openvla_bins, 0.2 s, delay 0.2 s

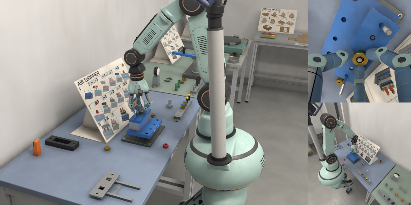R -62 35 1503, 8 93 36, -94 -5 35, 21, tips 0 -19 146, 17 10 145, -16 9 146. Base. Camera 768, 3 -91 -41

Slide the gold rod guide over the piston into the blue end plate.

129 128 128 132 124 137 11 128 128 128 128 128 128 128 128 128 128 128 128
